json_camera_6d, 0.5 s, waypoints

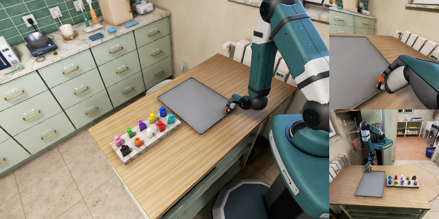R 332 -2 1034, -33 57 75, 26 -71 66, 6, tips 15 32 125, 15 62 126, 7 44 74. Base. Camera 1550, -9 -69 -72
{"arm": {"position": [0.332, -0.002, 1.034], "rotation": [-0.905, -0.416, -0.085, 0.264, -0.708, 0.655], "gripper": 0.006, "thumb": [0.015, 0.032, 0.125], "index": [0.015, 0.062, 0.126], "middle": [0.007, 0.044, 0.074]}, "base": [0.000, 0.000, 0.000]}

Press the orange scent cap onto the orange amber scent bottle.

{"arm": {"position": [0.331, -0.002, 1.032], "rotation": [-0.905, -0.416, -0.089, 0.260, -0.707, 0.658], "gripper": 0.000, "thumb": [0.016, 0.044, 0.121], "index": [0.017, 0.052, 0.122], "middle": [0.007, 0.044, 0.069]}, "base": [0.000, 0.000, 0.000]}
